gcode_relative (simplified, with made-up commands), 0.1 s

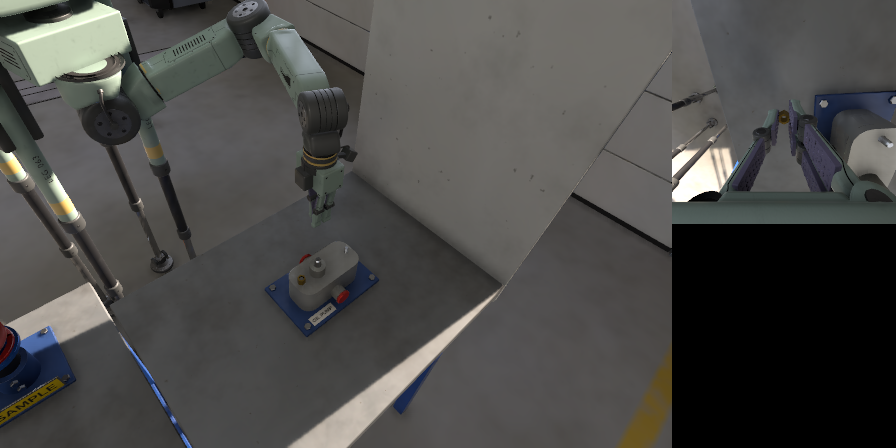R 702 109 901, 0 0 -100, 95 -31 0, 12. Base. Camera 1012 -368 1501, -32 59 -74, 83 55 7

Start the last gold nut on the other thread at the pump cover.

G91 G1 X18.0 Y-9.3 Z11.6 A0.0 B0.0 C10.2 S0.4
